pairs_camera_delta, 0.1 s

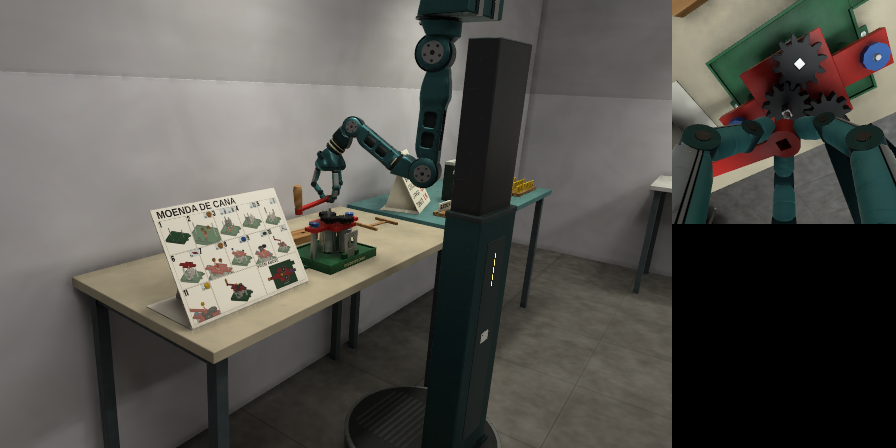R -22 -88 1651, -4 96 27, 99 7 -11, 20, tips 0 -18 151, 16 9 150, -17 10 151. Base. Camera 576, 4 -96 -27

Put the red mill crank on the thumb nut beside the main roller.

position x=-1 y=+10 z=+3 rotation rx=-0.1 ry=-1.1 rz=+0.2 grip=-15 thumb thumb_x=-1 thumb_y=+28 thumb_z=-18 index index_x=-30 index_y=-18 index_z=-20 middle middle_x=+34 middle_y=-24 middle_z=-30 | base forward=+0 left=+0 turn_left=+0.0
